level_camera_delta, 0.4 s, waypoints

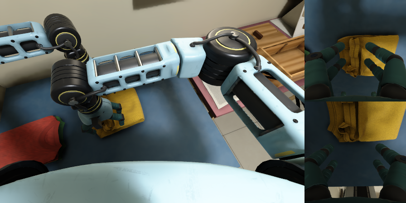R -152 430 152, -1 100 0, 95 0 32, 77, tips 19 -47 131, 19 46 131, -19 46 131, -19 -46 131. L -218 434 302, 0 100 0, 94 0 34, 37, tips 19 26 131, 19 -27 131, -19 -27 131, -19 27 131. Base. Head 0 62. Camera 1311, 0 88 47, 100 0 0

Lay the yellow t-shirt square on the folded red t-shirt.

R565486516500506499504t500499500i500503500m500503500r500497500 L536495512500500500481t500493499i500509498m500509498r500491498 B500500500
